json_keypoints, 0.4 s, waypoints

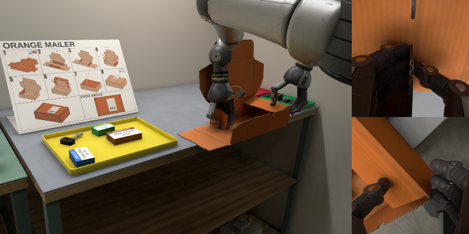R 565 -187 75, 20 21 -96, -45 -85 -28, 53, tips 0 -36 145, 23 34 147, 0 34 146, -23 34 146. L 604 58 18, -11 -3 -99, -20 98 -1, 0, tips 0 9 141, 23 -9 145, 0 -7 144, -23 -6 141. Base. Camera -157 633 367, 83 -44 -33, -45 -89 5
{"right": {"points": [541.1, -212.0, 189.6, 582.0, -156.1, 85.0, 548.8, -217.9, 64.5], "thumb": [0.0, -36.5, 144.6], "index": [23.0, 34.1, 146.5], "middle": [0.0, 34.3, 146.5], "ring": [-23.0, 33.9, 146.1]}, "left": {"points": [617.8, 61.9, 137.0, 602.5, 67.7, 17.7, 606.5, 48.1, 17.9], "thumb": [0.0, 8.9, 141.1], "index": [23.0, -8.8, 145.2], "middle": [0.0, -7.2, 143.7], "ring": [-23.0, -5.8, 141.4]}, "base": [0.0, 0.0, 0.000]}

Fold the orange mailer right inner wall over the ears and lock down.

{"right": {"points": [559.4, -180.5, 169.5, 575.0, -167.2, 50.0, 560.3, -197.8, 49.5], "thumb": [0.0, -11.0, 138.2], "index": [23.0, 19.6, 144.2], "middle": [0.0, 19.7, 144.3], "ring": [-23.0, 18.1, 143.9]}, "left": {"points": [616.1, 62.4, 116.4, 596.4, 69.2, -2.2, 600.3, 49.6, -2.3], "thumb": [0.0, 4.1, 140.3], "index": [23.0, -6.0, 144.5], "middle": [0.0, -6.8, 144.4], "ring": [-23.0, -7.1, 144.6]}, "base": [0.2, -0.5, 0.000]}
